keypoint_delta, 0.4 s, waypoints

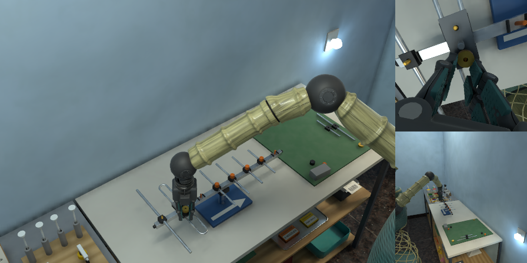R -48 1280 1013, 0 100 -1, 100 0 3, 22. Base. Camera 2231, 0 67 75, 100 0 0

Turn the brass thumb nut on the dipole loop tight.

R492500500490499524505500479 B500500500
